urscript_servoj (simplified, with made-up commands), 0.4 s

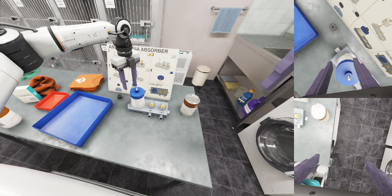R joints -19 136 38 95 -46 95 -150, 404 -308 355, 0 0 -100, 0 -100 0, 128. L joints 102 31 -97 74 -80 92 -81, 556 200 168, 0 0 -100, 84 -54 0, 56. Torso joints 392. Base. Camera 149 17 504, 69 15 -71, 21 -98 0
right: servoj([-0.3325, 2.3789, 0.6709, 1.6533, -0.8002, 1.6640, -2.6099])
right: rq_move(0)
left: servoj([1.7846, 0.5483, -1.6993, 1.2870, -1.3904, 1.6059, -1.4060])
left: rq_move(143)
set_torso([0.392])
set_base([0.000, 0.000, 0.0000])

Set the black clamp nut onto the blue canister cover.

left: servoj([1.7329, 0.6110, -1.7737, 1.1843, -1.4028, 1.5197, -0.8590])
set_base([0.000, 0.000, 0.0002])
